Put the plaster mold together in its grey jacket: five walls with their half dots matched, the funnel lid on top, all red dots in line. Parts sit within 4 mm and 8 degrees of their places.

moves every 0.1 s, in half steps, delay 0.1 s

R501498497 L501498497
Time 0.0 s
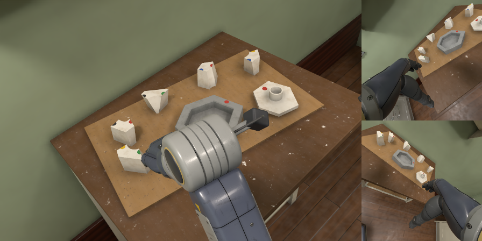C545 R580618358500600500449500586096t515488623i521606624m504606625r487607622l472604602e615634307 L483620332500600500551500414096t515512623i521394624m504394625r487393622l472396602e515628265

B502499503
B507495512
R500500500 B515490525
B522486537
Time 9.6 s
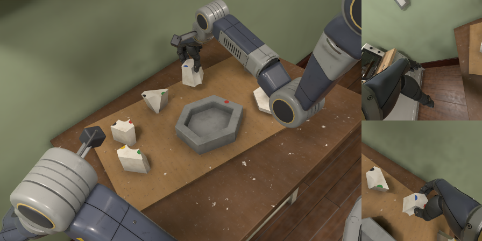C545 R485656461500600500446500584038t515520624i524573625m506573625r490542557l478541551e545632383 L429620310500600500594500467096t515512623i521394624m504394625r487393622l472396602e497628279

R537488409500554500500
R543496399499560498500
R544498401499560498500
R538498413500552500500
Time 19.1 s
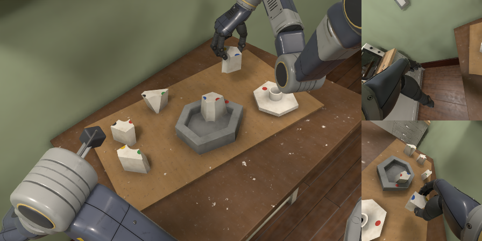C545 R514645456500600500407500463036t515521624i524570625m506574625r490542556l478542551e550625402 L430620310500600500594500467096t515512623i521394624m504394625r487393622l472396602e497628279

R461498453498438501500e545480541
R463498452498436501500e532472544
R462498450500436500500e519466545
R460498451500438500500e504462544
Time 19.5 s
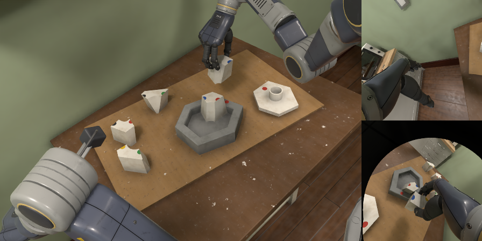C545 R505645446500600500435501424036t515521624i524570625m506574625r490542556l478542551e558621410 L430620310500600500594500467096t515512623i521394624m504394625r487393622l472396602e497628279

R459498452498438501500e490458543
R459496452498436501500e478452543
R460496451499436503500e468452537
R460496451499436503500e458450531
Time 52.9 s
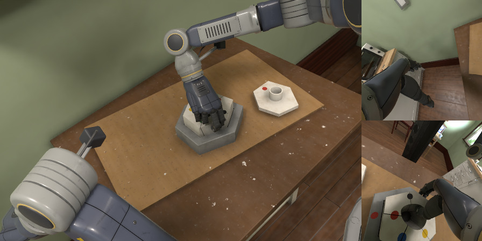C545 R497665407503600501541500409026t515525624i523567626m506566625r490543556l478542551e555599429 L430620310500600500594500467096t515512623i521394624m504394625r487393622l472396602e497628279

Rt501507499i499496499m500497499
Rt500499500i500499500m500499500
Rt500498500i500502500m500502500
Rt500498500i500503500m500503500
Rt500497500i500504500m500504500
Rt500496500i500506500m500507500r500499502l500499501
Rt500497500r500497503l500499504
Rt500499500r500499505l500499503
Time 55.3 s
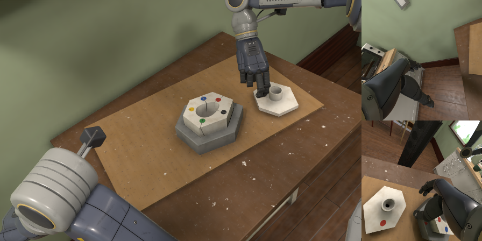C545 R534656430500600500513500401051t515514624i524580626m506580626r490540566l479539560e594592427 L430620310500600500594500467096t515512623i521394624m504394625r487393622l472396602e497628279

R559530533500512500500e528502484
R534524519502508499500
R516514507502504499500
R505506501
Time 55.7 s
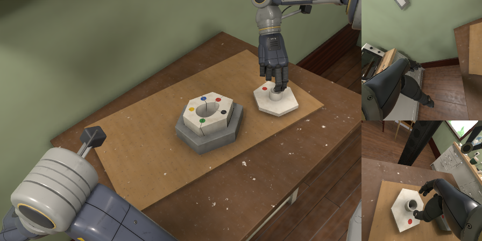C545 R547662438500600500502500400051t515514624i524580626m506580626r490540566l479539560e601591423 L430620310500600500594500467096t515512623i521394624m504394625r487393622l472396602e497628279

hold
hold
R498512497
R498526497t500504500i500495500m500495500
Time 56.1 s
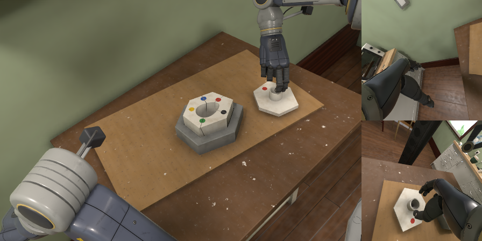C545 R548663439500600500501500400051t515514624i524580626m506580626r490540566l479539560e602592423 L429620310500600500594500467096t515512623i521394624m504394625r487393622l472396602e497628279

R499536498t500505500
R500540500t500505500i500495500m500495500
R501532497t500504500i500494500m500495500
R502520496t500504500i500494500m500495500
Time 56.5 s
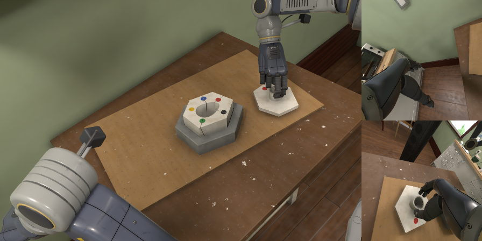C545 R547670439500600500501500400042t515518624i524575626m506575625r490540566l479539560e599595422 L430620310500600500594500467096t515512623i521394624m504394625r487393622l472396602e497628279

R502510496t500504500i500494500m500495500
Rt500504500i500493500m500495500
Rt500501500i500498500m500499500
Rt501507499i500496499m500497499r500500499l500500499
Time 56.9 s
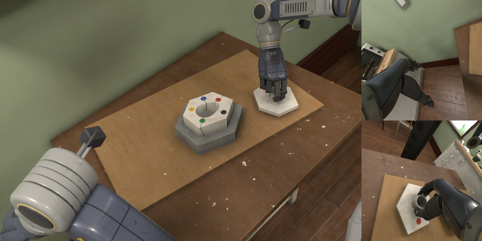C545 R547673439500600500501500400035t515520625i524569626m506570626r490540566l479539560e598597422 L430620310500600500594500467096t515512623i521394624m504394625r487393622l472396602e497628279

R500498500t501514497i499494498m500494498r500500497l501500497
Rt502519496i499491498m500492497
Ri499491497r500500497
Rt501518496i498489497m500490497r500500497l501501497
Ri498489497
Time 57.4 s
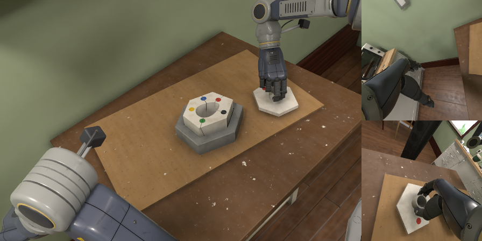C545 R547673439500600500501500400032t515522624i524569626m506570625r490540563l479539557e598597422 L430620310500600500594500467096t515512623i521394624m504394625r487393622l472396602e497628279

Rr500500497
Rr500500497l500500498
R501496497
R501494497r500501497l500500498
R501488497
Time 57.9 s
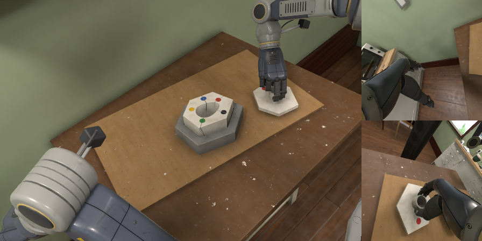C545 R547673439500600500501500400032t515522624i524568625m506569625r490540559l479540553e598597422 L430620310500600500594500467096t515512623i521394624m504394625r487393622l472396602e497628279

R501478497e504484507
R501454497500502500500r499501499l500501499
R497430495500504500500
R481418488501514502500
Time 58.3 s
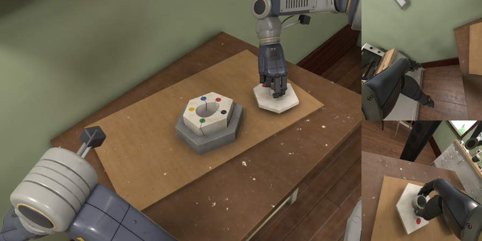C545 R547668439500600500501500400032t515522624i524568625m506569626r490541557l479540552e600594423 L430620310500600500594500467096t515512623i521394624m504394625r487393622l472396602e497628279

R464418482500528500500r500501499l500501499e513480502
R440436472500544500500e505490501
R423458466500556500500
R415480461498562501500
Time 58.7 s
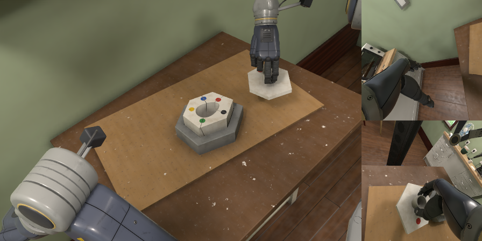C545 R538652435500600501480501402032t515522624i524568625m506569626r490542556l478542551e603590423 L430620310500600500594500467096t515512623i521394624m504394625r487393622l472396602e497628279

R411492459499564503500
R410496457501566502500e495528487
R409498458501566502500e492524491
R410500460501566502500e485524495
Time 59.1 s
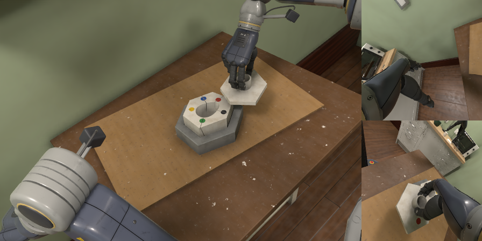C545 R519649427501600500436500423032t515522624i524568625m506569626r490542556l478542551e602596420 L429620310500600500594500467096t515512623i521394624m504394625r487393622l472396602e497628279

R414498460501564502500e480522498
R426496464499556503500e478518501
R440498472499544503500e475514505
R464498482501526502500
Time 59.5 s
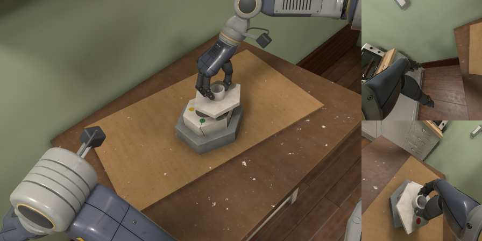C545 R500649419501600499408500460032t515522624i524568625m506569626r490542556l478542551e598600420 L429620310500600500594500467096t515512623i521394624m504394625r487393622l472396602e497628279

R482498489501512502500
R495498496501506502500
R498498497
hold
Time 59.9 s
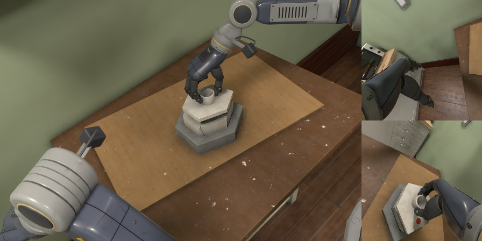C545 R495649417500600499404500473032t515522624i524568625m506569626r490542556l478542551e596602420 L430620310500600500594500467096t515512623i521394624m504394625r487393622l472396602e497628279

R501498497
hold
hold
R501502497504500500500
R499508498506500499500
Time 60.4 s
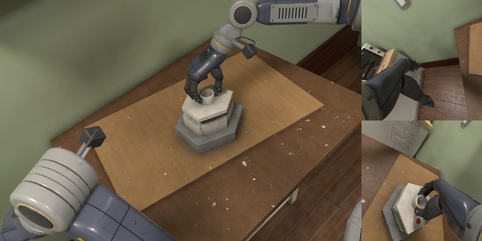C545 R495650417500600499404500473032t515522624i524568625m506569626r490542556l478542551e596602420 L429620310500600500594500467096t515512623i521394624m504394625r487393622l472396602e497628279

R499512498504500500500
R501514497
R502512496
R501510497
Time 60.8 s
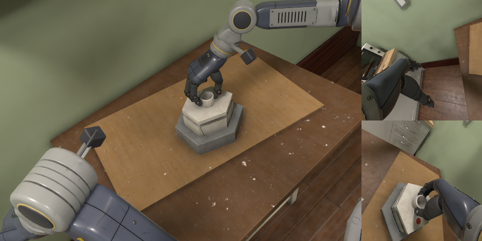C545 R494653417500600503404501473032t515522624i524568625m506569626r490542556l478542551e595603420 L429620310500600500594500467096t515512623i521394624m504394625r487393622l472396602e497628279

R502508499
R502506499
hold
hold
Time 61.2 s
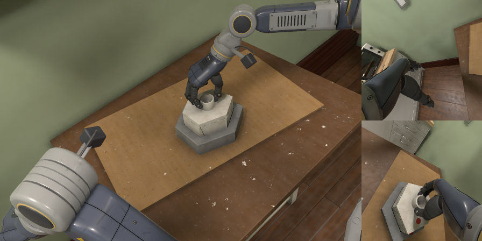C545 R494655417500600502404501473032t515522624i524568625m506569626r490542556l478542551e595604419 L430620310500600500594500467096t515512623i521394624m504394625r487393622l472396602e497628279

Rt502514497i499493499m500493498r500501500
Rt501505499i500498499m500498499
Rt500499500i500501500m500501500r500499500
Rt500498500i500502500m500502500r500499500
R502496496t500497500i500503500m500503500
R502494496t500496500i500504500m500504500
R501488497t500496500i500506500m500505500r500500503l500499504
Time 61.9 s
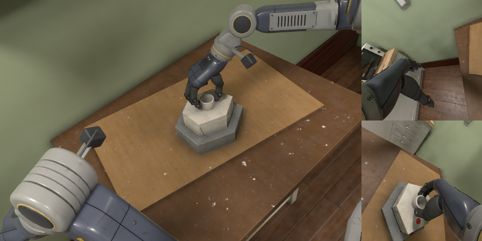C545 R494655417500600502404501473038t515519624i524571626m506572626r490542556l478542551e596604419 L430620310500600500594500467096t515512623i521394624m504394625r487393622l472396602e497628279

R502480499t500499500r500499503l500499503
R503460498r500499507l501498506
R508440493l500500503e503472517
R519426482t500501500l500500503e515466514
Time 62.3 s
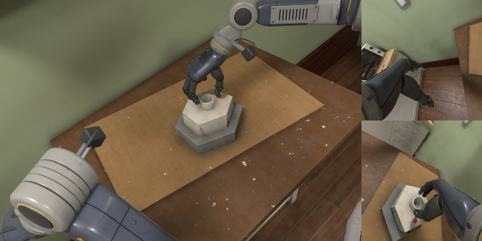C545 R495648417500600503404501473045t515517624i524576626m506576626r490540561l478540555e596602420 L429620310500600500594500467096t515512623i521394624m504394625r487393622l472396602e497628279

R535418473r500500502l500500502e526466506
R550426462r500500502e538472494
R557442455r500500502e544478484
R550460462r500500502l500500501
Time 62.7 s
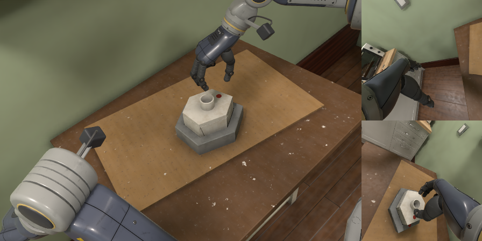C545 R503632411500600503404501473044t515517624i524576626m506577626r490540565l478540558e602595421 L430620310500600500594500467096t515512623i521394624m504394625r487393622l472396602e497628279

R537478472
R520492484
Rl501499501
hold
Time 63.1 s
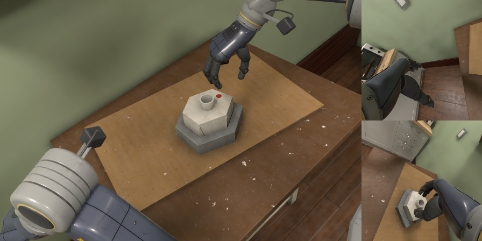C545 R510628406500600503404501473044t515517624i524576626m506577626r490540566l478540559e609593417 L430620310500600500594500467096t515512623i521394624m504394625r487393622l472396602e497628279

hold
hold
hold
hold
